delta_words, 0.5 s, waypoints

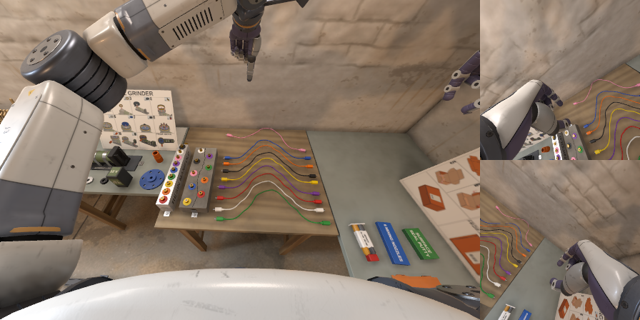R 430 171 286, 0 100 0, 0 0 100, 17, tips 15 23 124, 15 67 125, 7 43 75, -10 40 66, -22 39 59. L 28 206 494, -2 100 0, -1 0 -100, 19, tips 15 -22 125, 15 -67 126, 6 -43 75, -10 -40 66, -22 -39 60. Base. Head 0 52. Camera 655, 0 78 62, 100 0 0

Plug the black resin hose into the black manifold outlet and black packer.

R away 1 close 11t501513497i502486496m499500499r500500499l500500500 L left 30 down 102 away 13 tipaway 1 cw 3 tipleft 7 close 7t500493500i500502500m500499500r499500500l501500499 B500500500 E499500
